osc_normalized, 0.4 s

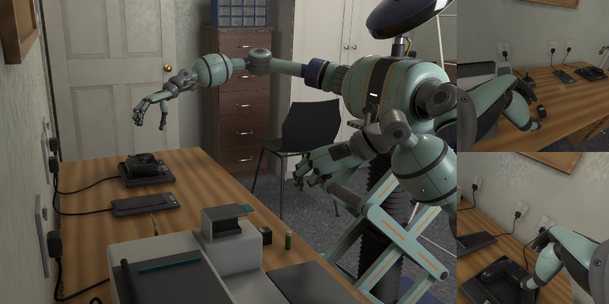R 737 -397 184, 28 23 -93, 91 24 34, 69, tips 15 5 125, 21 89 125, 4 89 125, -12 89 122. L 506 268 193, -2 -58 -82, -100 8 -3, 38, tips 15 -20 124, 24 -72 126, 6 -74 125, -10 -40 66. Camera 1017 1032 552, -35 -88 -31, -93 37 0

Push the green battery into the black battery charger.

[-0.344, -0.113, 0.137, 0.129, -0.162, 0.246, -0.44, 0.000, 0.000, 0.000, 0.000, 0.000, 0.000, 0.000, 0.000, 0.000, 0.000, 0.000, 0.000, 0.035, -0.035, -0.086, 0.356, -0.055, -0.241, 0.28, 0.000, -0.013, 0.000, -0.002, -0.002, -0.002, 0.000, 0.001, 0.000, 0.003, -0.006, 0.003]
